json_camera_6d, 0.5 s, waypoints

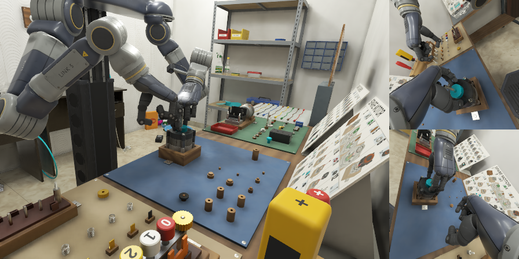R -90 -8 574, -6 95 32, 92 -7 38, 23, tips 16 21 106, 17 74 108, 6 44 74, -10 40 66, -21 39 60. L -44 -16 730, -6 94 32, 35 -28 89, 48, tips 15 -15 125, 24 -78 125, 7 -78 125, -10 -40 66, -21 -39 60. Base. Camera 332, 6 -95 -32
{"right": {"position": [-0.090, -0.008, 0.574], "rotation": [-0.380, -0.318, 0.869, 0.923, -0.066, 0.379], "gripper": 0.023, "thumb": [0.016, 0.021, 0.106], "index": [0.017, 0.074, 0.108], "middle": [0.006, 0.044, 0.074], "ring": [-0.010, 0.040, 0.066], "little": [-0.021, 0.039, 0.060]}, "left": {"position": [-0.044, -0.016, 0.730], "rotation": [-0.935, -0.169, 0.310, 0.348, -0.280, 0.895], "gripper": 0.048, "thumb": [0.015, -0.015, 0.125], "index": [0.024, -0.078, 0.125], "middle": [0.007, -0.078, 0.125], "ring": [-0.010, -0.040, 0.066], "little": [-0.021, -0.039, 0.060]}, "base": [0.000, 0.000, 0.000]}

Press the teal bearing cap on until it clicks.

{"right": {"position": [-0.090, -0.008, 0.574], "rotation": [-0.380, -0.318, 0.869, 0.923, -0.066, 0.379], "gripper": 0.023, "thumb": [0.016, 0.021, 0.106], "index": [0.016, 0.074, 0.107], "middle": [0.006, 0.044, 0.074], "ring": [-0.010, 0.040, 0.065], "little": [-0.021, 0.039, 0.059]}, "left": {"position": [-0.044, -0.014, 0.731], "rotation": [-0.936, -0.169, 0.310, 0.347, -0.280, 0.895], "gripper": 0.037, "thumb": [0.015, -0.020, 0.125], "index": [0.024, -0.073, 0.125], "middle": [0.007, -0.073, 0.125], "ring": [-0.010, -0.040, 0.066], "little": [-0.021, -0.039, 0.059]}, "base": [0.000, 0.000, 0.000]}
